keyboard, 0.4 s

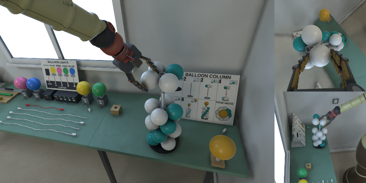R 10 381 589, 48 82 30, -64 57 -52, 78. Camera 822, -6 60 80, 99 10 0

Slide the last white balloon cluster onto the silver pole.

> d1 f43 s6 x7
